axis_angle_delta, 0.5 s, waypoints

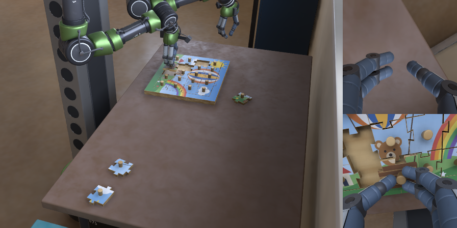R 242 105 71, 0 -1 -100, 13 -99 1, 7, tips 0 -13 145, 12 12 147, -12 10 147. L 354 452 81, 0 0 -100, 51 86 0, 18, tips 0 19 146, 12 -17 147, -12 -17 147. Base. Camera 928 -1207 852, -38 72 -58, 89 46 0

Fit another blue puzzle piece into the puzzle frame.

right position: -0.9 0.7 -1.7; rotation: 0.21 -0.05 -0.98 3.1; gripper: 0.6; thumb: 0.0 0.1 0.0; index: 0.0 0.0 0.0; middle: 0.0 0.0 0.0
left position: 0.0 0.0 0.0; gripper: 1.9; thumb: 0.0 0.0 0.0; index: 0.0 0.0 0.0; middle: 0.0 0.0 0.0
base: 0.0 0.0 0.0
